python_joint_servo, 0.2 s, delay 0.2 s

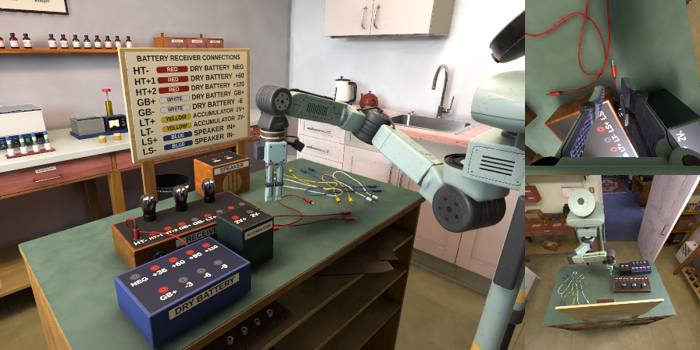R joints 24 108 -72 100 111 -104 20, 631 234 118, 0 1 -100, -89 46 0, 25. Torso joints 606. Base. Camera 26 837 482, 68 -64 -35, -68 -73 1
arm.servo_j([0.414, 1.879, -1.251, 1.751, 1.941, -1.808, 0.341])
arm.gripper.move(0.025)
torso.move(0.606)
base.move(0.000, 0.000, 0.000)

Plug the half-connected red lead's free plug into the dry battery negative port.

arm.servo_j([0.410, 1.816, -1.291, 1.802, 1.879, -1.772, 0.307])
